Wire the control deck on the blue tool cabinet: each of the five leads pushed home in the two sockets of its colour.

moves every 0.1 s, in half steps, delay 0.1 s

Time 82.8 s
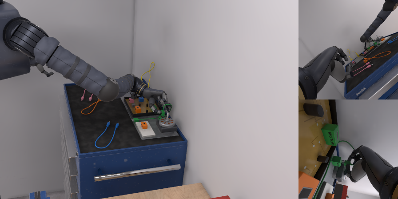C526 R528693606533552422594487531001t517535607i519557609m506545563r490543556l478542551e468646563 L392677670574567497433574503008t517470606i518436608m506457574r490460566l479461560e266660650

hold
hold
R500502500
R500504500
R500508500
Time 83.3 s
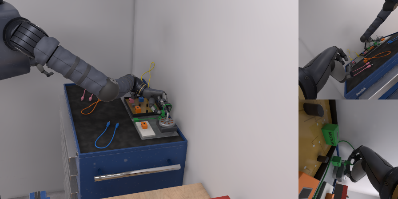C526 R528693606533552422594487531001t517535607i519557609m506545563r490543556l478542551e468646563 L392677670574567497433574503008t517470606i518436608m506457574r490460566l479461560e266660650

R500510500
hold
R498508499502500501500
hold
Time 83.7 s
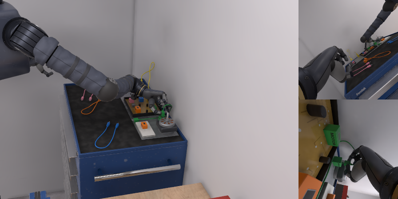C526 R528694607534552422594486531001t517535607i518557610m506545563r490543556l478542551e468646563 L392677670574567497433574503008t517470606i518436608m506457574r490460566l479461560e266660650

hold
hold
R500506500
R500504500
